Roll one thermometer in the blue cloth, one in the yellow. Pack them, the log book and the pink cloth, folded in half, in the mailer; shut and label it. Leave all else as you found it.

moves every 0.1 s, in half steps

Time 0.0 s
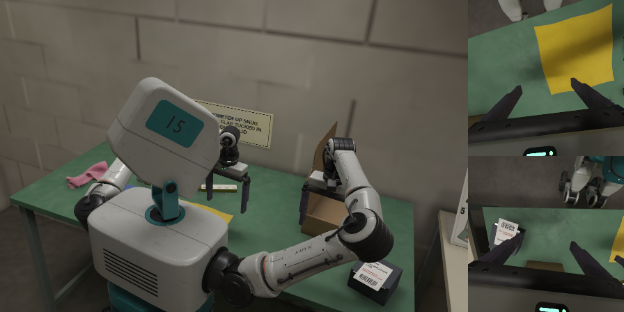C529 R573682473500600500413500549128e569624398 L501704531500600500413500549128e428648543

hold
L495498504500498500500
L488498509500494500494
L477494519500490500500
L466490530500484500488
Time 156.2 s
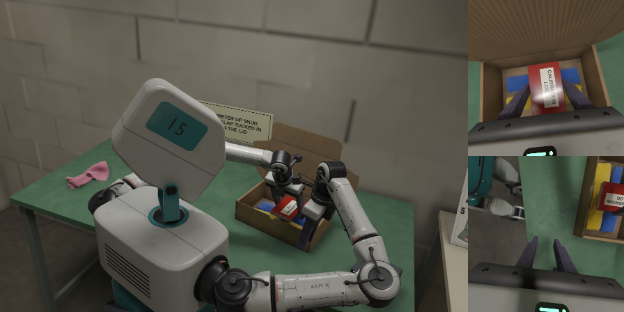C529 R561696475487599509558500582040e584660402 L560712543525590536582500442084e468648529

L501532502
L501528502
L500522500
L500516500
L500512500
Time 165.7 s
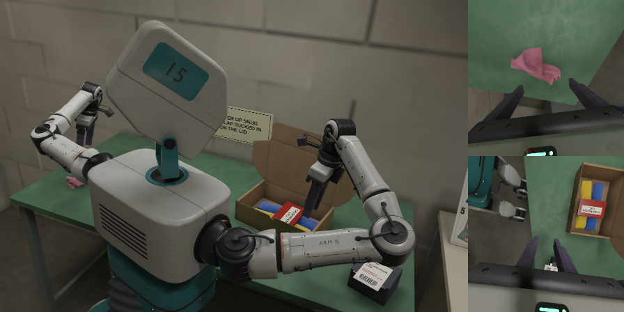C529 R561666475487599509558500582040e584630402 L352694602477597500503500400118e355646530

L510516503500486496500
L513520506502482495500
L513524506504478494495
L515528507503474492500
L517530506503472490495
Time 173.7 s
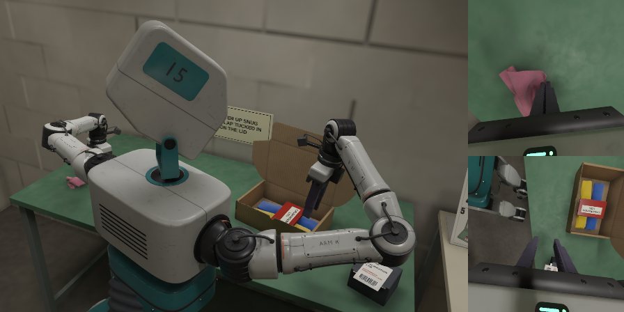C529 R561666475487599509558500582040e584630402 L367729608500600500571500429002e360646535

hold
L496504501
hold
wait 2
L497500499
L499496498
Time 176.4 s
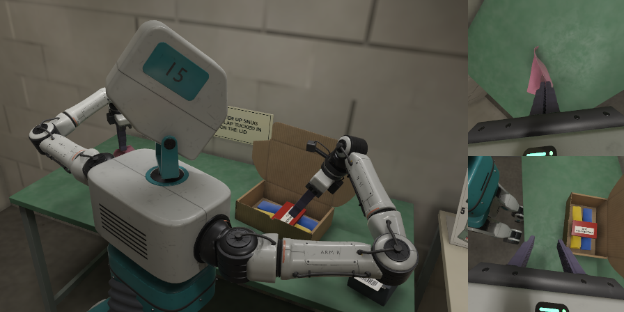C529 R554671484464590525557500582059e585638397 L395685594496599514554514417002e355645529

R481510518512500515500 L547456472508514499500
R481510518512500515503 L549456471507516497500
R481512518510500515500 L551458470509516496500
R482512520510500515500 L551460470509516496500
R479512519510500515500 L552460468509516496500
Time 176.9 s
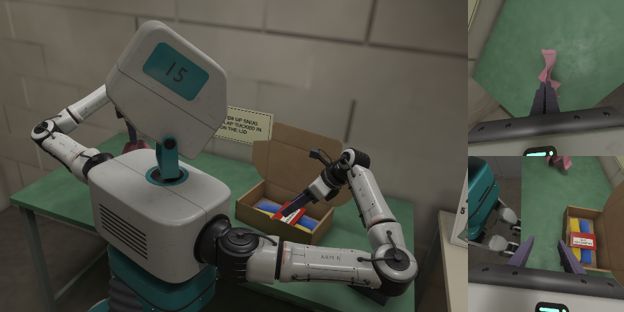C529 R549674489451581534557500582062e585643395 L409673586500597524542522412002e356643531

R477512519512500515503 L551460466509516495500
R479512519512500515500 L551460466511518494500
R479512519510500515500 L552460468511518494500
R480512520510500515500 L552462468509516496500
R480512520512500515503e501512497 L552462468509518496500e516478513
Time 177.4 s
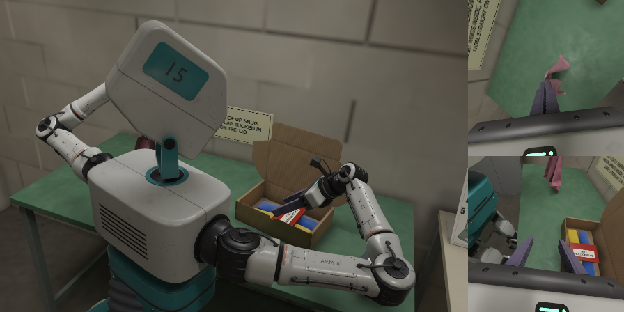C529 R542678494439568541556500583065e585648393 L425661576509594534527530409002e359640534

R481512518512500515500 L553462465511518494500e514476510
R479512517510500515500 L553462465511518494500e517474511
R479512517510500515500 L555466464509518495500
R481508518509500514500 L557468464507518495500
R484508515509500512500 L556472462506520493500
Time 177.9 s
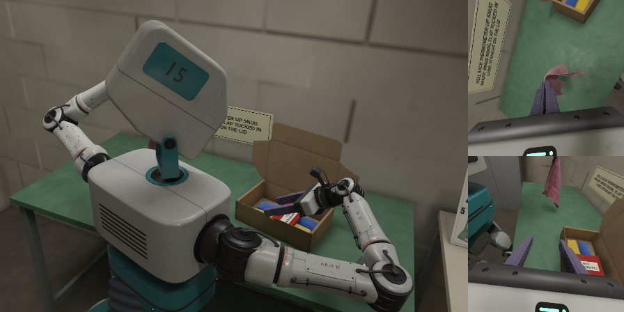C529 R536681499431554547556500583068e584653393 L440651566520590540513538408002e364633538

R483508513508502510500 L555476460506522493500
R483506513506502511500 L557482459506522493500
R483504511506500511500 L558486457504522494500
R485504510505500509500 L560488456504522494500e518476508
R485504510505500507500 L560490454503524492500
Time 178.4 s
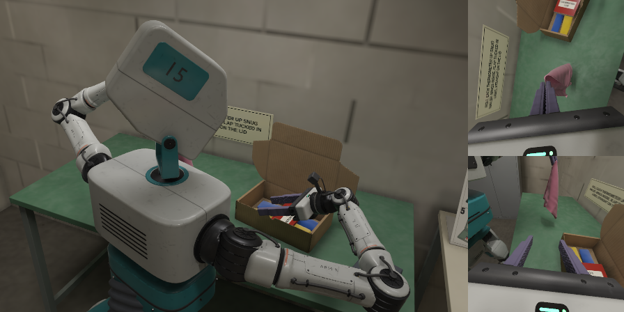C529 R532682503426545551557500582068e584657393 L456646555532586539497542410002e370627541

R484504508505500507500 L560492454503524492500
R486504508505500507500 L561494453502524495500
R486504508505500507500 L561494453502524495500
R486504508505500507500 L560494454502524493500
R486502508505500507500 L556494455502522493500
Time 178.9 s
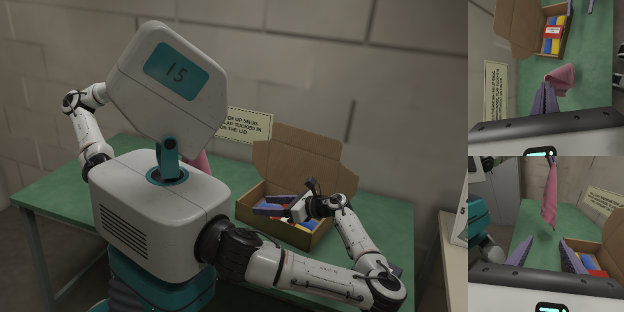C529 R528683505424538552557500582068e584661395 L471644543544583534481546413002e379621544

R486502508505500507500 L551494459502520495500e526478505
R489502506504500505500 L545494466502518495500
R491502505503500503500 L538494471502516495500
R491502505503500503500 L531496475501512497500
R493502505 L525498480501510497500
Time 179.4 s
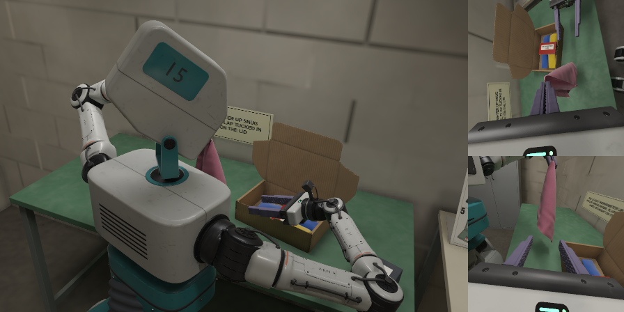C529 R525684507422533554557500583068e583664396 L483643534553580528469548418002e386616546

R496500501501500502500 L518498485501508497500
R498500501501500502500 L510498492
R498500501 L505498496499502498500
hold
hold
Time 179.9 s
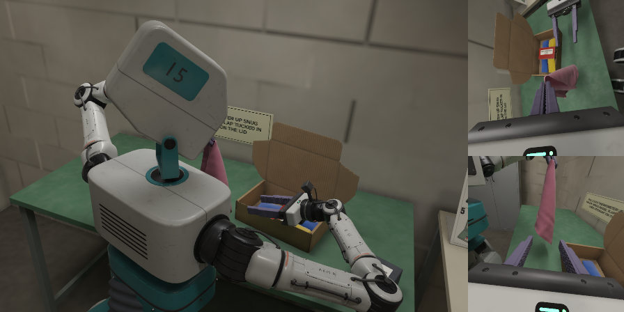C529 R524684507422531554556500583068e583664396 L487642531555579525466549420002e387616547

hold
hold
hold
hold
hold
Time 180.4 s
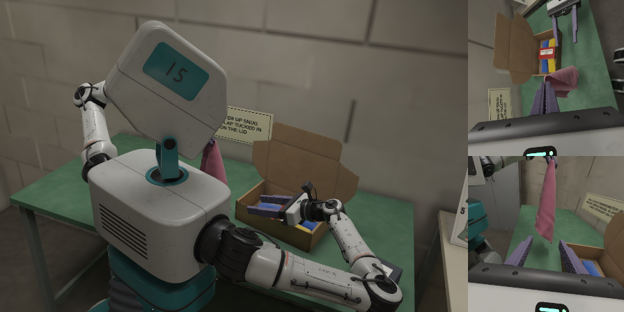C529 R524684507422531554556500583068e583664396 L486642531555579525466549420002e387616547

hold
hold
hold
hold
hold
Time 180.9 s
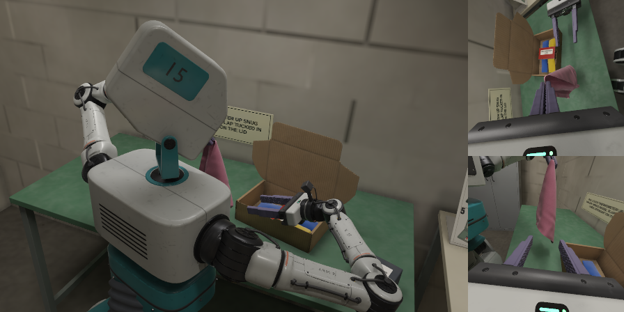C529 R524684507422531554556500583068e583664396 L486642531555579525466549420002e387616547

hold
hold
hold
hold
hold
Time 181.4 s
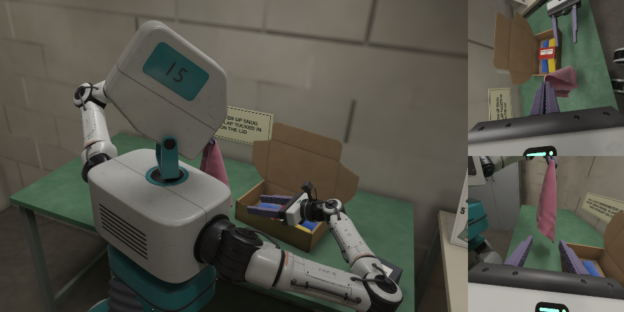C529 R524684507422531554556500583068e583664396 L486642531555579525466549420002e387616547

hold
hold
hold
hold
hold
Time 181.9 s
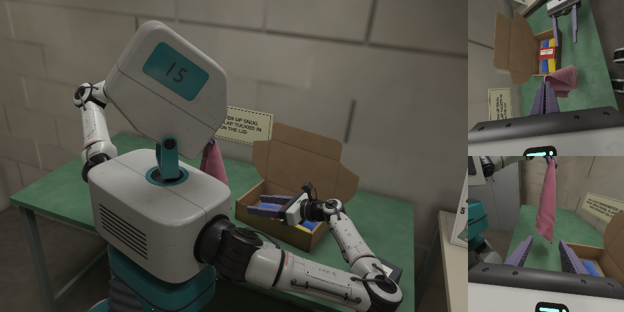C529 R524684507422531554556500583068e583664396 L486642531555579525466549420002e387616547

hold
hold
hold
hold
hold
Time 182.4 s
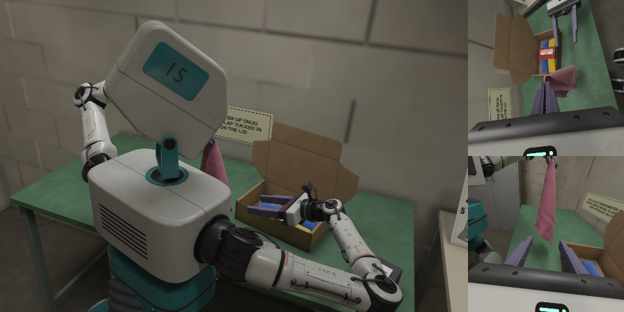C529 R524684507422531554556500583068e583664396 L486642531555579525466549420002e387616547

hold
hold
hold
hold
hold
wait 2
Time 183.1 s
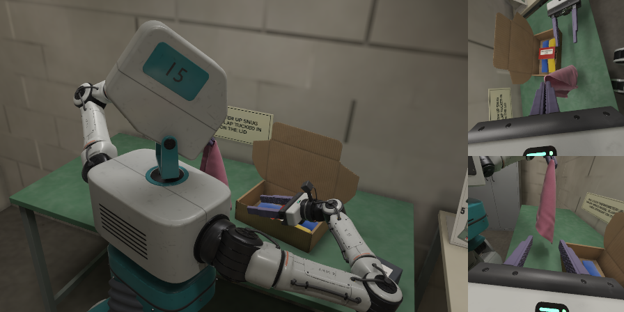C529 R524684507422531554556500583068e583664396 L486642531555579525466549420002e387616547

hold
hold
hold
hold
hold
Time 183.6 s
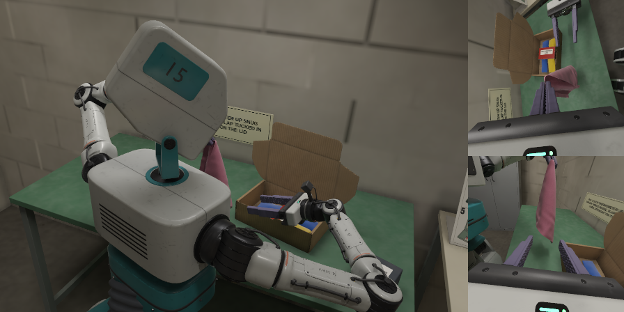C529 R524684507422531554556500583068e583664396 L486642531555579525466549420002e387616547

hold
hold
hold
hold
hold
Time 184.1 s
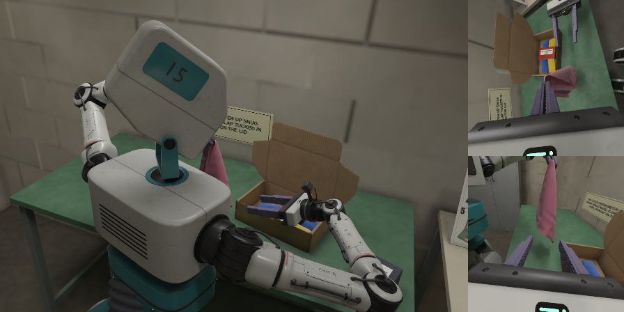C529 R524684507422531554556500583068e583664396 L486642531555579525466549420002e387616547

hold
hold
hold
hold
hold
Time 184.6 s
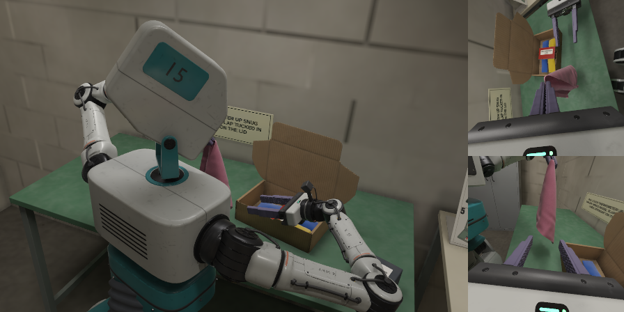C529 R524684507422531554556500583068e583664396 L486642531555579525466549420002e387616547

hold
hold
hold
hold
hold
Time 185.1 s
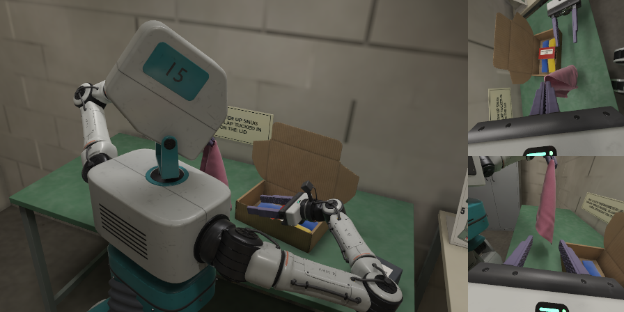C529 R524684507422531554556500583068e583664396 L486642531555579525466549420002e387616547

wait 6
L500500500498498501500
L500500500496494500500
L500500500495490498500
L500500500493488498500
L500500500490488497500
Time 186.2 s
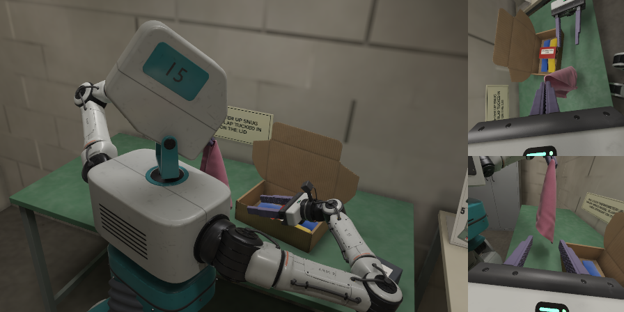C529 R524684507422531554556500583068e583664396 L486642531554580526472546416002e388615547

L500498500488484496500
L500498500488480496500
L500500500485478495500
L500500500483476494500
L499498503481474494500
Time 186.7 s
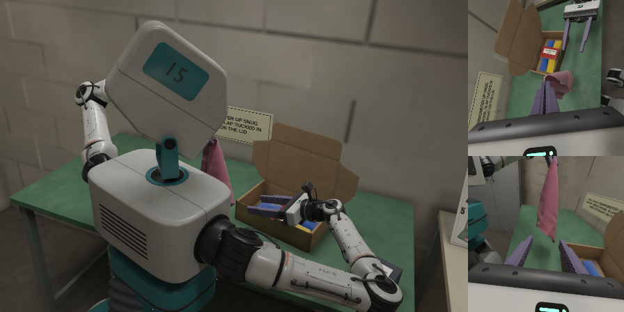C529 R524684507422531554556500583068e583664396 L486642531553581525491535407002e388614546

L500498500481472494500e500490496
L500498500481472494500
L500498500480472493500
L500500500480472493500
L500500500481472494500
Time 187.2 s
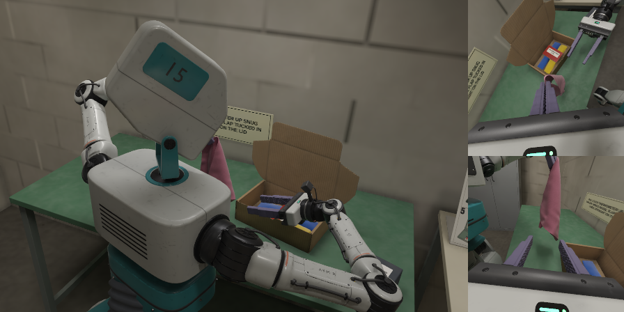C529 R524684507422531554556500583068e583664396 L486642531552582524518516403002e389613546

L500498500481470494500
L500498500481470494500
L500498500481472494500
L500498500483472494500
L500498500483470494500
